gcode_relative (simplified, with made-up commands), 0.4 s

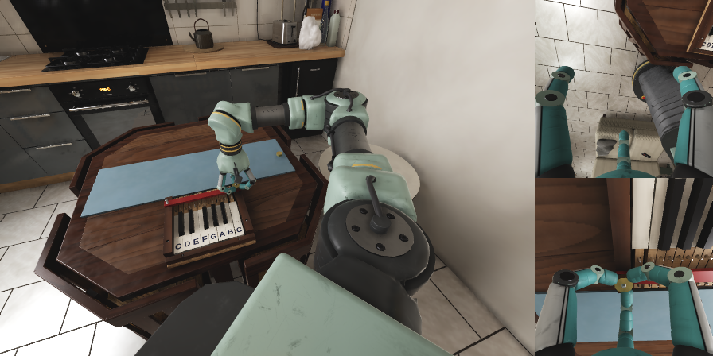R 419 -409 807, 0 0 -100, 94 34 0, 19, tips 0 -18 132, 17 3 131, -12 12 132. L 523 136 1081, 0 0 -100, 0 -100 0, 142, tips 0 82 147, 71 -41 147, -71 -41 147. Base. Head -56 43. Camera 72 -70 1294, 41 -61 -68, -83 -56 0

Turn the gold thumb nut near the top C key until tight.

T1 G91 G1 X0.1 Y-0.2 Z0.6 A0.1 B0.0 C28.4 S29.0
T1 M100 (thumb) 0.0 -7.0 0.6
T1 M100 (index) 6.8 4.4 0.7
T1 M100 (middle) -6.1 4.3 0.5
